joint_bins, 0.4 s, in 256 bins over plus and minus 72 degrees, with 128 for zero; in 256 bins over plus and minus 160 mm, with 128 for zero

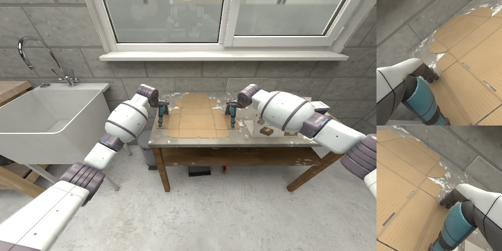R joints 94 43 -70 80 52 -62 38, 900 -279 796, -9 0 -100, 100 0 -9, 119, tips 21 -14 152, 30 130 153, 6 133 154. L joints 75 21 -32 79 30 -79 18, 905 168 797, -9 1 -100, -99 14 9, 119, tips 21 14 152, 30 -130 153, 6 -133 154. Torso joints 403. Base. Head 0 43. Camera 230 0 1360, 73 0 -68, 0 -100 0

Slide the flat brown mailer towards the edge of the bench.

124 135 128 148 122 122 141 255 128 128 128 128 128 128 128 127 128 118 138 130 148 131 123 133 255 128 128 128 128 128 128 128 129 129 128 128 128 128 128 128
